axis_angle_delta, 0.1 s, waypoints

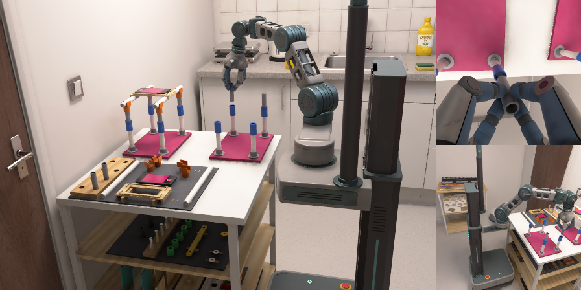R 469 -442 1051, 22 0 -98, 71 -68 16, 14, tips 0 -16 157, 16 0 156, 0 16 156, -17 0 156. Base. Camera -64 1465 1578, 28 -88 -38, -96 -29 -6

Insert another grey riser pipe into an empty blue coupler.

position: 0.0 0.0 -1.0; rotation: 0.22 -0.70 0.68 0.6; gripper: 0.0; thumb: 0.0 1.4 -0.7; index: -1.8 0.2 -1.0; middle: -0.2 -1.9 -1.0; ring: 1.7 0.2 -0.9
base: 0.0 0.0 0.0
